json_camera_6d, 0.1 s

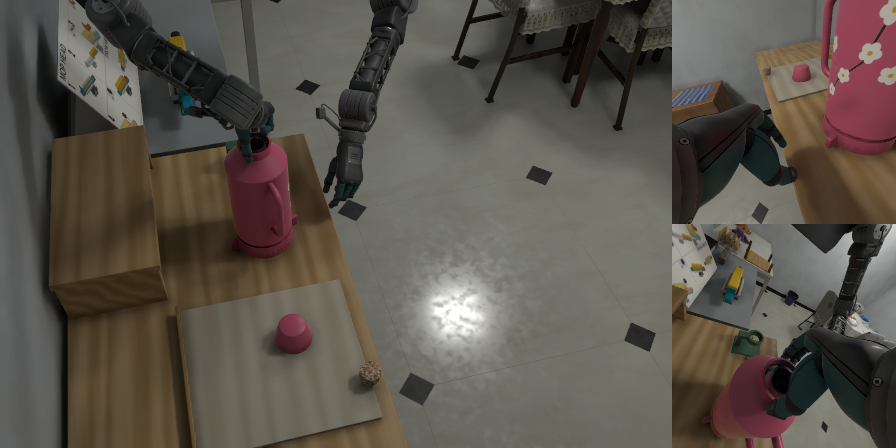R -168 -163 1430, 0 66 75, 19 -74 65, 62, tips 15 8 124, 24 85 125, 6 84 125, -10 41 63. L -15 -67 1664, -40 68 61, -26 -73 63, 22, tips 15 -21 125, 15 -72 125, 6 -43 74, -10 -40 66. Base. Camera 1263, 0 -66 -75
{"right": {"position": [-0.168, -0.163, 1.430], "rotation": [-0.983, -0.138, 0.124, 0.186, -0.740, 0.646], "gripper": 0.062, "thumb": [0.015, 0.008, 0.124], "index": [0.024, 0.085, 0.125], "middle": [0.006, 0.084, 0.125], "ring": [-0.010, 0.041, 0.063]}, "left": {"position": [-0.015, -0.067, 1.664], "rotation": [-0.877, -0.095, -0.471, -0.263, -0.727, 0.634], "gripper": 0.022, "thumb": [0.015, -0.021, 0.125], "index": [0.015, -0.072, 0.125], "middle": [0.006, -0.043, 0.074], "ring": [-0.010, -0.040, 0.066]}, "base": [0.000, 0.000, 0.000]}

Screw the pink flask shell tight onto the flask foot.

{"right": {"position": [-0.168, -0.161, 1.433], "rotation": [-0.983, -0.138, 0.124, 0.185, -0.741, 0.646], "gripper": 0.047, "thumb": [0.018, 0.047, 0.116], "index": [0.022, 0.066, 0.123], "middle": [0.006, 0.065, 0.121], "ring": [-0.010, 0.041, 0.061]}, "left": {"position": [-0.015, -0.067, 1.664], "rotation": [-0.877, -0.095, -0.472, -0.263, -0.727, 0.634], "gripper": 0.022, "thumb": [0.015, -0.021, 0.125], "index": [0.015, -0.072, 0.125], "middle": [0.006, -0.043, 0.074], "ring": [-0.010, -0.040, 0.067]}, "base": [0.000, 0.000, 0.000]}
